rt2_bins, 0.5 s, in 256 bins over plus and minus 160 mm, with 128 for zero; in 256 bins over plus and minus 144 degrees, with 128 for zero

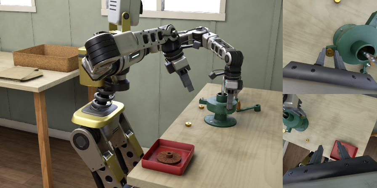R 379 -141 1064, 36 21 -91, 50 -86 0, 46. L 507 117 916, 0 0 -100, -13 99 0, 27. Base. Camera 637 -1287 1425, -34 88 -32, 93 36 0

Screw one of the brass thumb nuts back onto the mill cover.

0 128 128 128 128 128 128 149 128 128 128 128 128 75 223 128 128 128
